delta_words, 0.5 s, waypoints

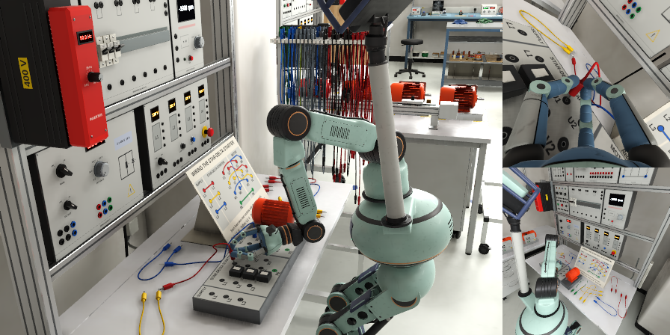R -79 789 1362, -96 14 -23, -25 -19 95, 5, tips 0 -21 146, 5 1 147, -5 2 147. Base. Camera 881, -1 36 93, 100 3 0

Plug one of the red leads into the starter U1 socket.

R down 3 away 1 tipaway 0 open 8t500516492i477489483m523488482 B500500500
